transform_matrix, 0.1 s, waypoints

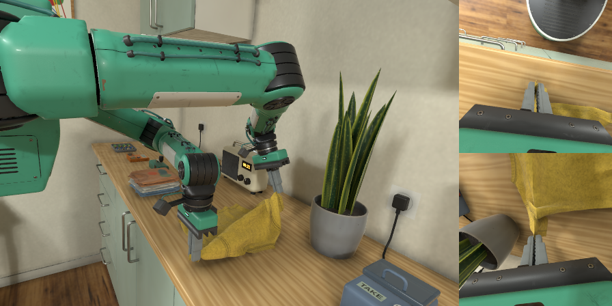R 728 -69 124, 18 -35 -92, -10 92 -37, 2. L 400 -149 43, 0 0 -100, 0 100 0, 5. Camera 135 -647 436, 55 80 -25, 83 -55 8
right matrix: -0.979 -0.104 0.176 0.728 -0.161 0.923 -0.351 -0.069 -0.126 -0.372 -0.920 0.124; gripper: 0.002
left matrix: -1.000 -0.004 -0.004 0.400 -0.004 1.000 -0.003 -0.149 0.004 -0.003 -1.000 0.043; gripper: 0.005

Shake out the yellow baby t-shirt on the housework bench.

right matrix: -0.981 -0.096 0.171 0.728 -0.160 0.894 -0.419 -0.070 -0.112 -0.438 -0.892 0.125; gripper: 0.000
left matrix: -1.000 -0.002 -0.006 0.400 -0.002 1.000 -0.006 -0.150 0.006 -0.006 -1.000 0.043; gripper: 0.007
